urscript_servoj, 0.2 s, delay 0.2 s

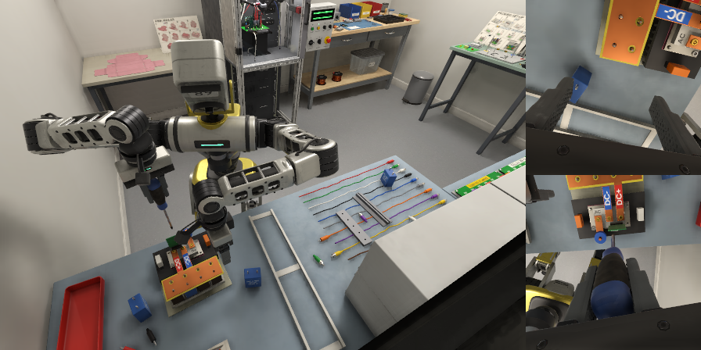R joints 123 32 -85 101 -57 106 -140, 358 -106 323, 0 0 -100, 56 -83 0, 29. L joints 113 20 -101 93 -68 87 8, 427 44 184, -1 0 -100, -89 -46 1, 84. Torso joints 393. Base. Camera 797 152 807, -72 2 -69, 2 100 0
servoj([2.1543, 0.5667, -1.4842, 1.7575, -0.9942, 1.8500, -2.4414]) # right
rq_move(188) # right
servoj([1.9671, 0.3564, -1.7590, 1.6314, -1.1949, 1.5158, 0.1324]) # left
rq_move(61) # left
set_torso([0.393])
set_base([0.000, 0.000, 0.0000])

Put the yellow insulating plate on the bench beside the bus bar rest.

servoj([2.2978, 0.7969, -1.5607, 1.9633, -0.8816, 1.8439, -2.0890]) # right
rq_move(254) # right
servoj([1.8757, 0.0857, -1.7776, 1.3228, -1.2260, 1.4799, 0.0933]) # left
set_base([0.000, 0.000, 0.0002])
